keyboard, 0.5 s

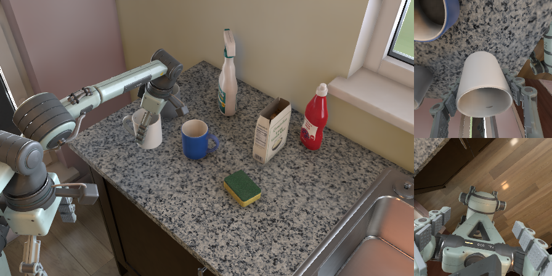R -255 638 380, 0 100 0, -7 0 -100, 116. L -170 801 862, -30 95 10, -33 0 -95, 74. Camera 1781, 0 70 72, 100 0 0

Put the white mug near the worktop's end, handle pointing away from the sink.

L> a37 f6 w46 e19 x10
